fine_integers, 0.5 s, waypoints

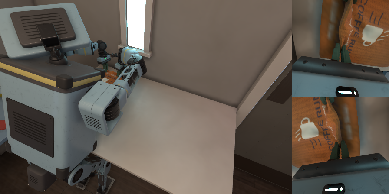R 596 12 103, -9 26 -96, 99 -11 -12, 8. L 606 135 102, -14 -17 -98, -99 11 12, 7. Base. Camera -311 -546 887, 68 23 -70, 37 -93 5
59611,1203,10289,-21653,-19014,-1545,757,60571,13475,10186,19558,-21722,404,742,0,0,0

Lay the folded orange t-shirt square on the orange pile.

60623,811,9756,-21662,-19004,-1551,725,61675,13927,9716,19547,-21737,526,726,-7,-1,0
